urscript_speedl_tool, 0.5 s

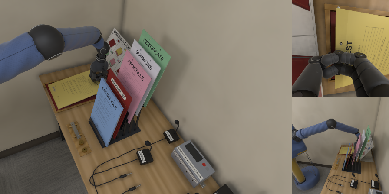R -150 989 984, -12 99 -8, -85 -14 -51, 0, tips 0 3 163, 15 -26 119, -15 -25 119. Base. Camera 1014, 13 73 67, 98 -18 0

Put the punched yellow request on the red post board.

speedl(in_tool([0.000, -0.001, 0.005, -0.02, 0.00, 0.00]), a=5)
rq_move(255)
set_thumb([0.000, 0.000, 0.000])
set_index([0.000, 0.000, 0.000])
set_middle([0.000, 0.000, 0.000])
set_base([0.000, 0.000, 0.000])
